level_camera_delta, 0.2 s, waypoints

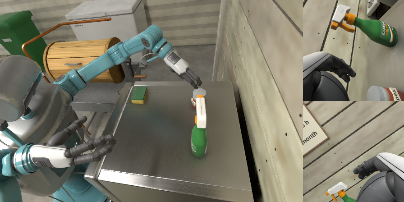R -192 316 233, 65 18 74, 76 -8 -64, 96, tips 15 -12 123, 21 106 124, 4 106 125. L 76 449 523, 44 90 8, -49 16 86, 78, tips 15 0 124, 21 -93 125, 4 -93 125. Camera 599, -12 71 69, 99 16 0

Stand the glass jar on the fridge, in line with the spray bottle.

R500500500 L477489505500500500499t500500500i500500500m500500500
